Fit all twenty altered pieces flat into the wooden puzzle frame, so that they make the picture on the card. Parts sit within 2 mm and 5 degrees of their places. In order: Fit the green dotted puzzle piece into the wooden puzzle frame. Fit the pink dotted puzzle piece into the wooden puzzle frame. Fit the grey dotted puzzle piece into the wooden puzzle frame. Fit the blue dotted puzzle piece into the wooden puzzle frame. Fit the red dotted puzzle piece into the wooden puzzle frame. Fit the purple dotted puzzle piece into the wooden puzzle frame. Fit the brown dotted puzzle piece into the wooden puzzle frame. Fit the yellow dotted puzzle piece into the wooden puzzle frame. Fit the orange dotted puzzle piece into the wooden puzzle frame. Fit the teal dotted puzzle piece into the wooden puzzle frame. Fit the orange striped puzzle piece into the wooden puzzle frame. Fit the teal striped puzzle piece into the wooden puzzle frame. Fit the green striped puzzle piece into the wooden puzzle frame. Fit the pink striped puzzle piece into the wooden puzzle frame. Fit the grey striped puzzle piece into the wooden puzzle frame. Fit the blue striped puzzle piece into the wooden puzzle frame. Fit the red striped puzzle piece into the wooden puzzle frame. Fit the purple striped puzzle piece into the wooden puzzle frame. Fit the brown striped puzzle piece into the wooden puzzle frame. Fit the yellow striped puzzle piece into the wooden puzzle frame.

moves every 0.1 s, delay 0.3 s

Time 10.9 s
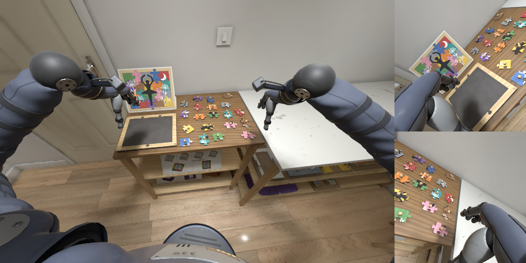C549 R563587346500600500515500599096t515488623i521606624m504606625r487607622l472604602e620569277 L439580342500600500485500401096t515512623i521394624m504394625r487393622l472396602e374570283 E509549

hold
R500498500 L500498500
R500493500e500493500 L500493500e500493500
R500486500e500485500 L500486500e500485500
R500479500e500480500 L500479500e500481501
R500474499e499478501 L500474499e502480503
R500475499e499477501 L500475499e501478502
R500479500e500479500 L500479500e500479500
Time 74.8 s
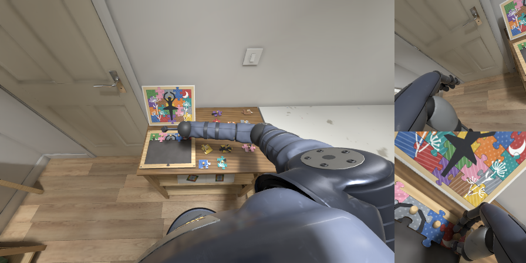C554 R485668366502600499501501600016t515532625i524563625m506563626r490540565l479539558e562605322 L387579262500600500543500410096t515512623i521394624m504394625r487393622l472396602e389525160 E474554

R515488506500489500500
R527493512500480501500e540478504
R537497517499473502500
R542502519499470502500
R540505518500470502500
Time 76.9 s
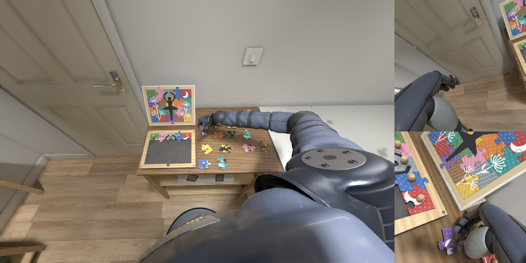C554 R510670377500600500442500581008t515536625i524560625m506558626r490540566l479539559e589590322 L387579262500600500543500410096t515512623i521394624m504394625r487393622l472396602e389525160 E474554

R500499500i500502500r500500499
R500494500l500500499
R500488500
R500480500i500499499m500497499
R500476500e506486504
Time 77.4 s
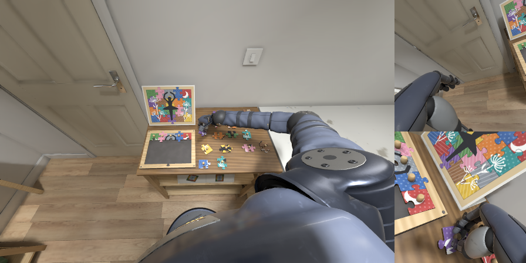C554 R510669377500600500442500581007t516536625i524559626m506558626r490540565l479539559e589590322 L387579262500600500543500410096t515512623i521394624m504394625r487393622l472396602e389525160 E474554

R500483500
hold
hold
hold
hold
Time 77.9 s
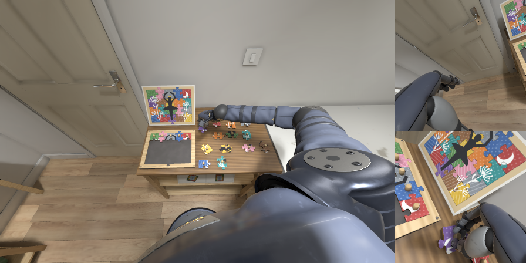C554 R510660377500600500442500581007t516536625i524558625m506558626r490540565l478539558e592585323 L387579262500600500543500410096t515512623i521394624m504394625r487393622l472396602e389525160 E474554

R493498497500499500500
R483495494500498500500
R468493490501496500500
R456493486501495500500
R450495483500495500500
R449497482501494499500
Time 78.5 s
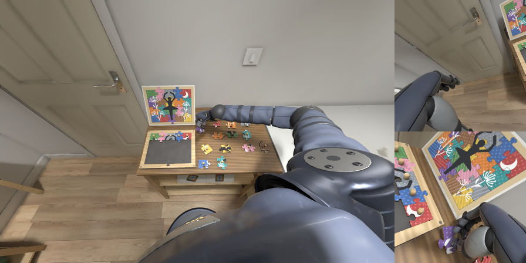C554 R505659375500600500440500580007t516536625i524558625m506558626r490540565l478539558e590586324 L387579262500600500543500410096t515512623i521394624m504394625r487393622l472396602e389525160 E474554

R449498482501494500500e462512509
R449499483501494500500e461509509
R449500483500494500500
R448500483500494500500
R448500482501495500500
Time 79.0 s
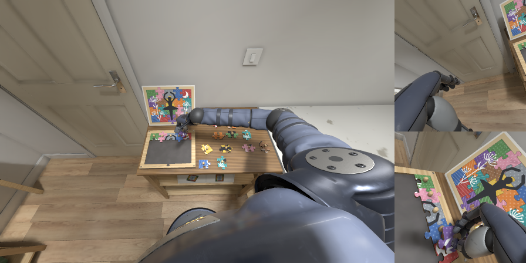C554 R478657366500600501432499573007t516536625i524558625m506558626r490540565l478539558e574593328 L387579262500600500543500410096t515512623i521394624m504394625r487393622l472396602e389525160 E474554

R449501482501495500500
R450503483501494500500e455503498
R454505485501494500500
R465508488501496500500
R478510492501498500500
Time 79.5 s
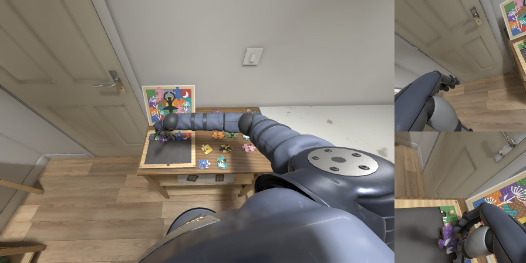C554 R450658357500600502425499566007t516536625i524558625m506558626r490540565l478539558e550598330 L387579262500600500543500410096t515512623i521394624m504394625r487393622l472396602e389525160 E474554

R490511496
R497511499
R500510500
R501507500
hold
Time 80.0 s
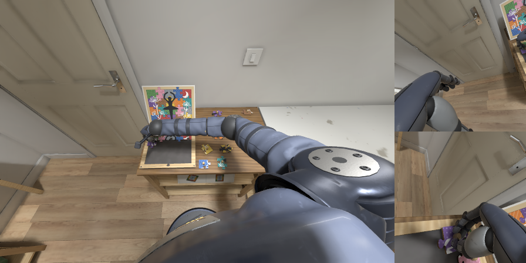C554 R436663353501600503421499562007t516536625i524558625m506558626r490540565l478539558e534599327 L387579262500600500543500410096t515512623i521394624m504394625r487393622l472396602e389525160 E474554

hold
hold
R500501500500499500500
R500502500500498501500
R500503500
R501504500
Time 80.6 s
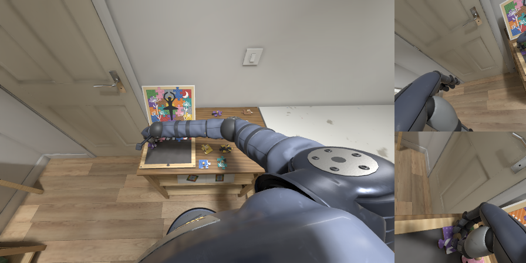C554 R436665353501600503421498562007t516536625i524558625m506558626r490540565l478539558e534601326 L387579262500600500543500410096t515512623i521394624m504394625r487393622l472396602e389525160 E474554

R500504500
R500504500
hold
hold
hold
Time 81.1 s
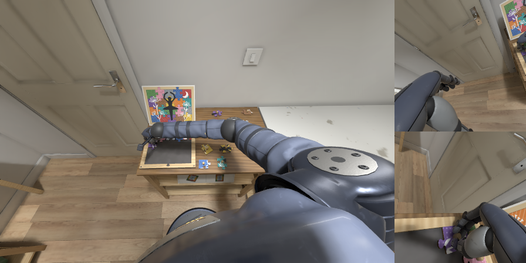C554 R436667353500600503420498560007t516536625i524558625m506558626r490540565l478539558e534601325 L387579262500600500543500410096t515512623i521394624m504394625r487393622l472396602e389525160 E474554

Rt500502499m500498499
R500499500t500499500m500499500
Rt500498500i500502500m500502500
Rt500497500i500503500m500503500
Rt500496500i500505500m500505500
R500498500t500493500i500507500m500507500
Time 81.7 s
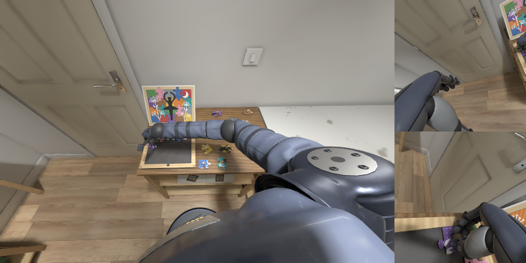C554 R436668353500600503420498560008t516535625i524558625m507558626r490540565l478539558e534601325 L387579262500600500543500410096t515512623i521394624m504394625r487393622l472396602e389525160 E474554

R501490500i500504500m500505499r500500501l500500501
R502482500t500497499
R509483500499499500500
R519490500499497500500e521492509
R536493500500495499500t499500500
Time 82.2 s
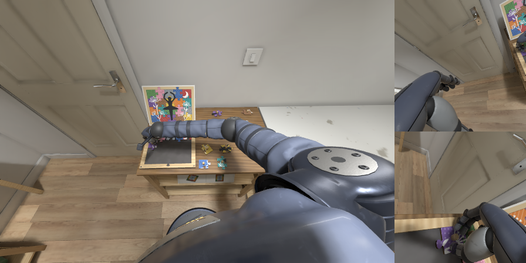C554 R436665353500600504420498560022t516528625i524566625m507565625r490540565l478539559e534601326 L387579262500600500543500410096t515512623i521394624m504394625r487393622l472396602e389525160 E474554

R550491499500493500500
R558492498499493500500
R560494498499492500500
R560496499499492499500e557480500
R559497499499492499500e555476497
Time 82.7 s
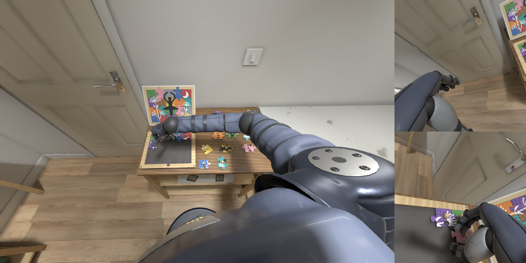C554 R454659352500600503416498553023t515528624i524565625m507566625r490540566l478539559e550597330 L387579262500600500543500410096t515512623i521394624m504394625r487393622l472396602e389525160 E474554

R559498499499492500500
R560499499499492500500
R560500499499492499500
R560500499499492499500
R560501499499492500500
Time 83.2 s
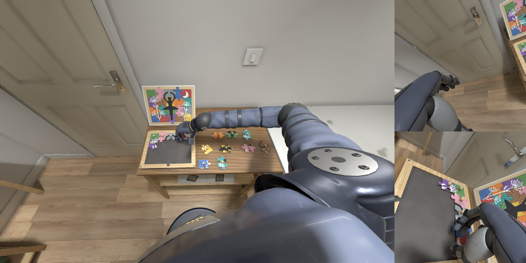C554 R486657351500600503409499541022t515528624i524565625m507566625r490540566l478539559e581587328 L387579262500600500543500410096t515512623i521394624m504394625r487393622l472396602e389525160 E474554

R559501499499492500500
R559501499499492500500
R559501499499492500500
R559501499499492500500
R559501499499492500500
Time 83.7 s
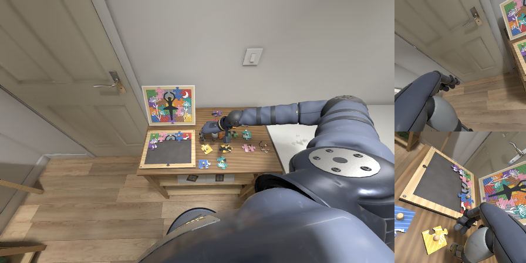C554 R518657351500600502404499526023t515528624i524565625m507566625r490540566l478539559e604572319 L387579262500600500543500410096t515512623i521394624m504394625r487393622l472396602e389525160 E474554

R559501499500492500500
R559501498500492500500
R559502499499492500500
R559504499499492500500
R558506499500491500500
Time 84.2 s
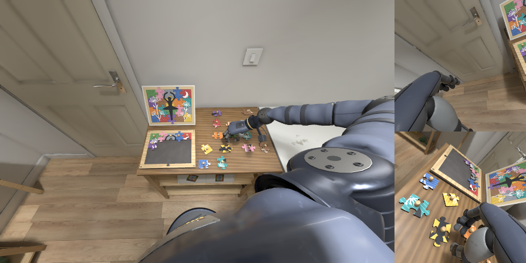C554 R551657350500600501401499513022t515528624i524565625m507566625r490540566l478539559e617561306 L387579262500600500543500410096t515512623i521394624m504394625r487393622l472396602e389525160 E474554

R558507499500491499500
R558509499499492499500
R554510499499493500500
R541509499500494500500
R526507499
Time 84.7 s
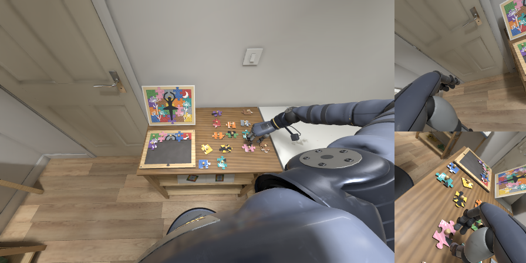C554 R583660349500600501400500497022t515528624i524565625m507566625r490540566l478539559e621556301 L387579262500600500543500410096t515512623i521394624m504394625r487393622l472396602e389525160 E474554

R512504499500498499500
hold
hold
hold
R500508501
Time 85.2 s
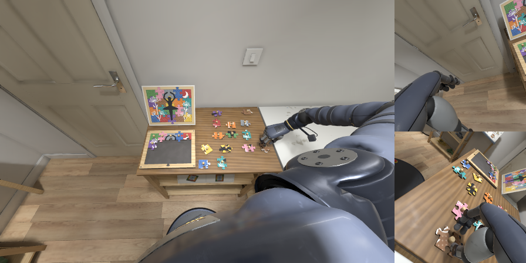C554 R599664349499600500401500490022t515528624i524565625m507566625r490540566l478539559e620558302 L387579262500600500543500410096t515512623i521394624m504394625r487393622l472396602e389525160 E474554

R500514500t500503500i500498500m500496500
R500515500t500504500i500497500m500495500
R500511500t500504500i500497500m500495500
R500506500t500504500i500497500m500495500
Rt500504500i500497500m500495500
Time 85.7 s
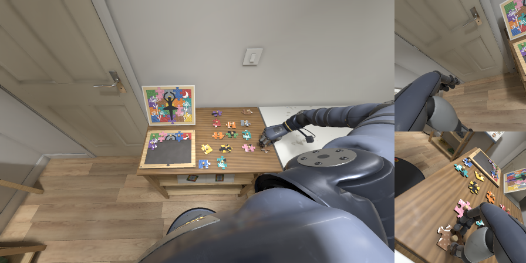C554 R599667349500600500401500490020t515530624i524564625m507564625r490540566l478539559e619561303 L387579262500600500543500410096t515512623i521394624m504394625r487393622l472396602e389525160 E474554

Rt500504500i500497500m500495500
Rt500504500i500496500m500495500
R500500500t500498500m500501500
R500499500t500501499i499501500m500499499
R500494500
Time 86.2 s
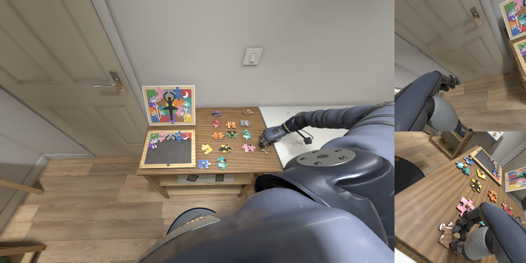C554 R599670349500600500401500490008t515535624i524560625m507556626r490540566l478539559e618563304 L387579262500600500543500410096t515512623i521394624m504394625r487393622l472396602e389525160 E474554

R500488500i500501500r500501499l501500499
R500480500t500501500
R499476500t500501500i500499500
R500484500
hold
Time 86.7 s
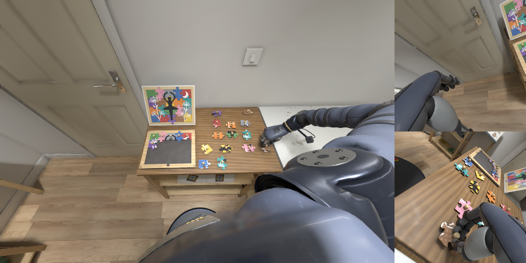C554 R599666349500600500401500490007t515535624i524560625m507555625r490540565l479539559e619561303 L387579262500600500543500410096t515512623i521394624m504394625r487393622l472396602e389525160 E474554

R500500500
hold
R498500500
R491498500500503500500
R480497500500506500500
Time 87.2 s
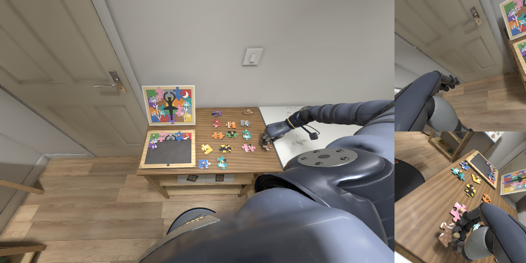C554 R599661349500600500401500490007t515535624i524560625m507555625r490541565l479539558e621556301 L387579262500600500543500410096t515512623i521394624m504394625r487393622l472396602e389525160 E474554

R465495501500510501500
R451494501500513501500
R443495501500515501500
R441496501500516501500
R441497501500516501500
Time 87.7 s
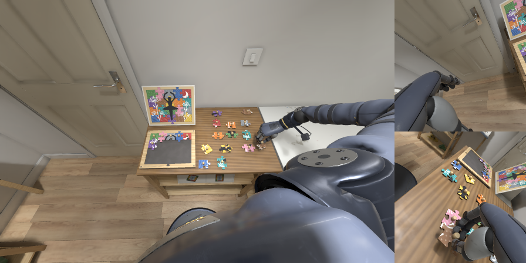C554 R587659349499600500400499501007t515535624i524560625m507555625r490541565l479539558e621555300 L387579262500600500543500410096t515512623i521394624m504394625r487393622l472396602e389525160 E474554

R443498501501515500500
R451498501501513501500
R461499501500511501500
R467500500499510501500
R467499501500509501500
